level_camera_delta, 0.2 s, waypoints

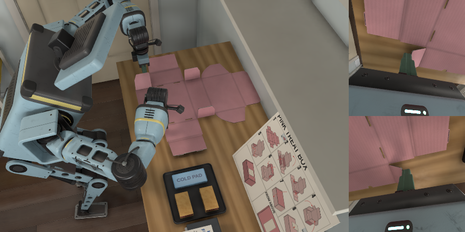R -91 1207 827, 0 100 0, 23 0 -97, 0. L -176 1209 1167, 1 100 -1, 24 -1 -97, 0. Base. Camera 1271, -2 80 59, 100 3 0

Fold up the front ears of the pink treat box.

R500490520514500503500 L510490480486500496501 B500501500
